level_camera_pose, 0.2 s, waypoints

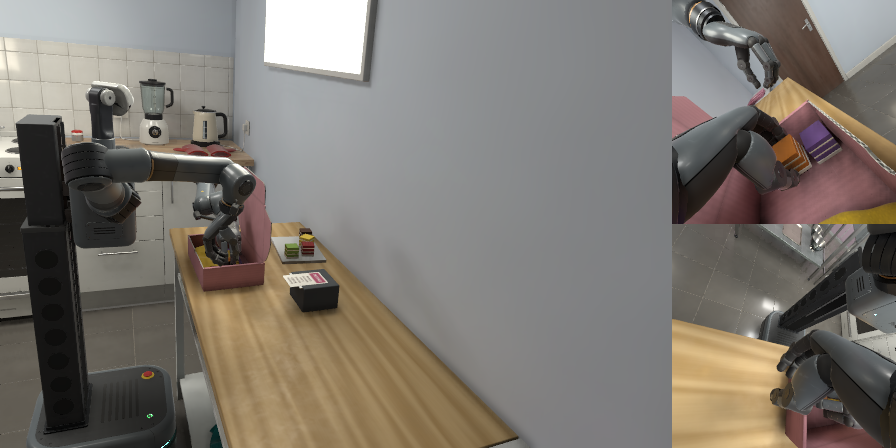R -252 533 1214, 37 93 7, -93 36 8, 26, tips 17 25 123, 25 68 124, 6 68 124, -15 69 121. L -286 621 1374, 12 95 -27, -37 30 88, 38, tips 16 -18 124, 26 -73 125, 6 -72 125, -13 -41 61. Base. Camera 1478, 3 32 95, 100 -9 0
R437633553537593507407536508026t500500500i500500500m500500500r500500500 L428655593512595473463530588038t500500500i500500500m500500500r500500500 B500500500

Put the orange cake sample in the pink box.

Rm500499500 L428659593512595473463530588024t500497499i500502500m500502500
